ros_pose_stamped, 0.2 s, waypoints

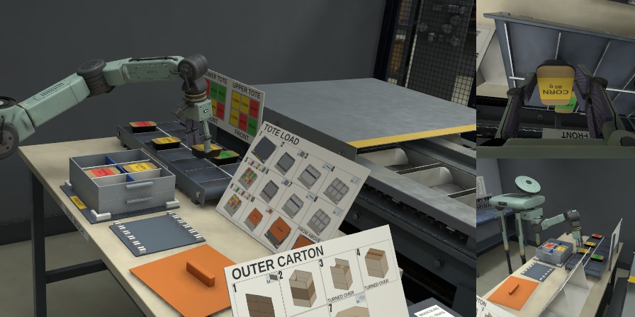R 780 -235 978, 19 2 -98, -15 99 -1, 58. Base. Camera -78 -1677 1549, 54 77 -34, 84 -54 9
pose: {position: {x: 0.7799, y: -0.2348, z: 0.9781}, orientation: {x: -0.077, y: 0.992, z: 0.004, w: 0.095}}
gripper: {position: 0.0577}
base: {forward: 0.0000, left: 0.0000, turn_left: 0.000}

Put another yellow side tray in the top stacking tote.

pose: {position: {x: 0.7328, y: -0.2083, z: 0.9821}, orientation: {x: -0.059, y: 0.996, z: 0.003, w: 0.070}}
gripper: {position: 0.0539}
base: {forward: 0.0001, left: 0.0000, turn_left: 0.000}
